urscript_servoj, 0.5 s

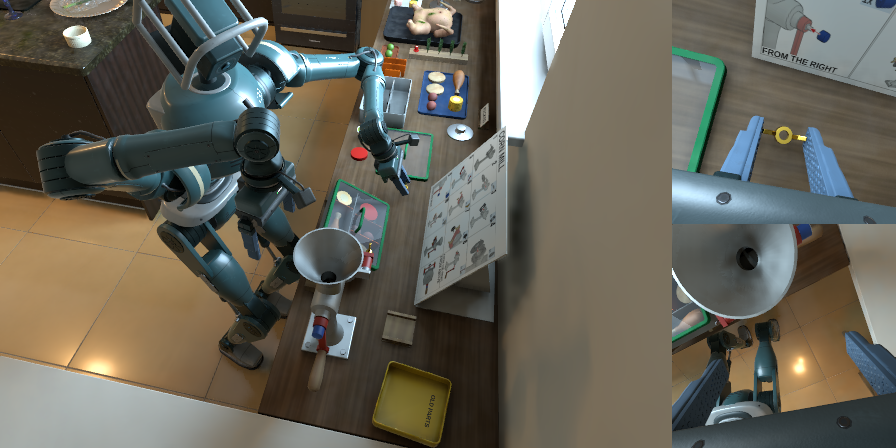R joints -13 136 37 93 -43 100 -151, 382 -307 377, 0 0 -100, 0 -100 0, 110. L joints 72 54 -84 122 -133 84 -96, 474 226 42, 49 12 -86, 25 -97 0, 38. Torso joints 370. Base. Camera 712 -741 1020, -28 58 -76, 90 43 0
servoj([-0.2293, 2.3756, 0.6399, 1.6284, -0.7592, 1.7512, -2.6436]) # right
rq_move(0) # right
servoj([1.2570, 0.9469, -1.4660, 2.1257, -2.3273, 1.4667, -1.6780]) # left
rq_move(166) # left
set_torso([0.370])
set_base([0.000, 0.000, 0.0000])

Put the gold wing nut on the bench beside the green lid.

servoj([-0.2310, 2.3770, 0.6398, 1.6271, -0.7592, 1.7508, -2.6441]) # right
servoj([1.2059, 0.9375, -1.5046, 2.0986, -2.4138, 1.4269, -1.6580]) # left
rq_move(255) # left
